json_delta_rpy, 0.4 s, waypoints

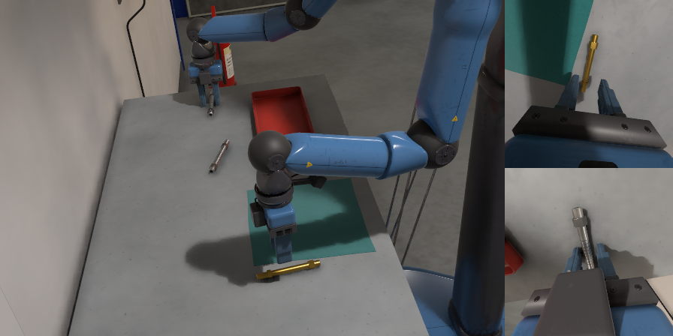R 576 -449 14, 1 0 -100, 100 -6 1, 30. L 432 299 71, 0 0 -100, -17 99 0, 36. Base. Camera 452 1141 847, 1 -82 -57, -99 6 -11

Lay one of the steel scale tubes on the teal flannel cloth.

{"right": {"position": {"x": -0.2, "y": 0.3, "z": -0.3}, "rotation": {"roll": -0.2, "pitch": 0.3, "yaw": 0.8}, "grip": 0.00}, "left": {"position": {"x": -0.3, "y": 0.1, "z": 0.1}}, "base": {"forward": 0.4, "left": 0.0, "turn_left": 0.0}}
